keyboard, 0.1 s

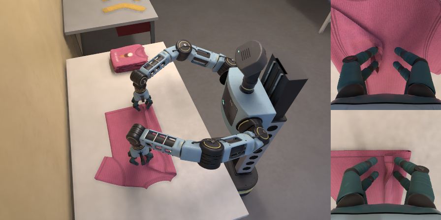R -135 1027 845, 0 100 0, 96 0 29, 34, tips 18 -25 131, 19 25 131, -19 25 131, -19 -25 131. L -121 1025 511, 1 100 0, -96 0 -28, 35, tips 19 26 131, 19 -25 131, -19 -25 131, -19 25 131. Base. Camera 1057, 0 78 62, 100 0 0

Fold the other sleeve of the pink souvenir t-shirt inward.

R> a5 s1 z2 L> a4 r1 s1
